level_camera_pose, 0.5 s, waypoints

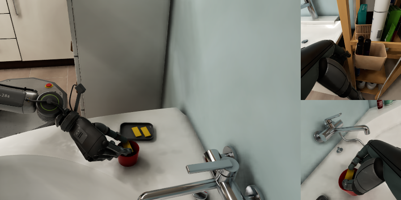R -46 599 580, 76 58 31, 38 0 -92, 17, tips 18 30 148, 18 78 149, 8 53 77, -12 50 69, -26 49 62. L -339 330 2051, 36 88 31, 64 0 -77, 114, tips 18 13 147, 25 -124 148, 5 -124 149, -15 -125 145, -33 -123 122. Camera 670, 3 59 81, 100 -5 0
R488650395576558531538500408017t500500500i500500500m500500500r500500500l500500500 L415582763536588531564500423114t500500500i500500500m500500500r500500500l500500500

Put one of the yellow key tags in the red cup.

R489651395576558531538500408020t500499499i500504500m500500507r500499507l501498507
